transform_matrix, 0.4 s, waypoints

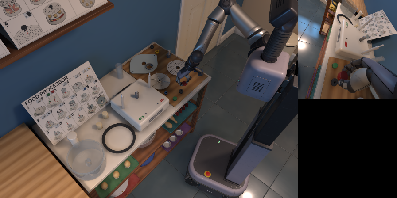R 405 -43 145, -21 -14 -97, 81 53 -26, 20, tips 12 23 104, 21 56 105, 4 55 104, -8 35 48. Base. Camera 181 923 1257, 26 -55 -80, -90 -43 0
matrix: -0.546 0.810 -0.214 0.405 0.838 0.528 -0.140 -0.043 0.000 -0.256 -0.967 0.145; gripper: 0.020; thumb: 0.012 0.023 0.104; index: 0.021 0.056 0.105; middle: 0.004 0.055 0.104; ring: -0.008 0.035 0.048
base: 0.000 0.000 0.000

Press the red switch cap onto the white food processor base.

matrix: -0.362 0.902 -0.236 0.457 0.932 0.350 -0.090 0.066 0.002 -0.253 -0.967 0.150; gripper: 0.005; thumb: 0.016 0.046 0.096; index: 0.018 0.042 0.101; middle: 0.004 0.045 0.100; ring: -0.008 0.036 0.047
